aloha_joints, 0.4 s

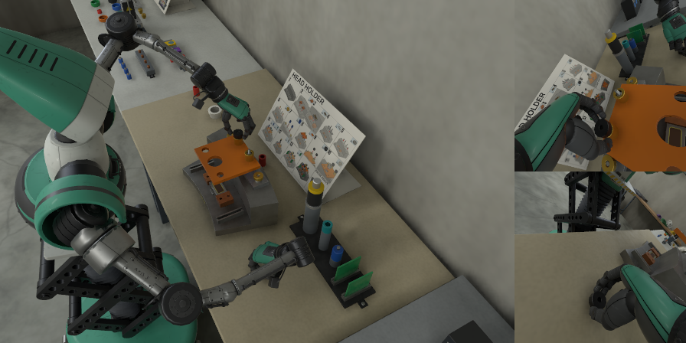R joints 53 44 -46 71 93 -103 -111, 464 -274 20, -1 1 -100, -64 77 1, 25, tips 15 27 124, 24 66 125, 7 67 125, -10 43 56, -22 42 51. L joints 128 57 -118 118 84 -48 32, 498 133 222, 1 1 -100, -85 53 0, 36, tips 15 -21 125, 24 -72 126, 6 -73 126, -10 -40 66, -22 -39 58. Torso joints 241. Base. Camera 277 -881 1168, 18 65 -74, 96 -28 -1
[2.231, 1.000, -2.053, 2.058, 1.471, -0.846, 0.557, 0.37, 0.015, -0.021, 0.125, 0.024, -0.072, 0.126, 0.006, -0.073, 0.126, -0.010, -0.040, 0.066, -0.022, -0.039, 0.058, 0.926, 0.772, -0.808, 1.246, 1.632, -1.805, -1.933, 0.26, 0.015, 0.027, 0.124, 0.024, 0.066, 0.125, 0.007, 0.067, 0.125, -0.010, 0.043, 0.056, -0.022, 0.042, 0.051, 0.241, 0.000, 0.000, 0.000]

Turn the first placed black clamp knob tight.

[2.165, 0.918, -1.958, 2.123, 1.180, -1.146, 1.232, 0.14, 0.016, -0.033, 0.123, 0.023, -0.063, 0.125, 0.006, -0.064, 0.124, -0.010, -0.040, 0.064, -0.022, -0.039, 0.058, 0.925, 0.772, -0.809, 1.246, 1.631, -1.804, -1.933, 0.10, 0.018, 0.059, 0.112, 0.021, 0.049, 0.119, 0.006, 0.053, 0.119, -0.011, 0.043, 0.055, -0.022, 0.041, 0.051, 0.242, 0.000, 0.000, 0.000]
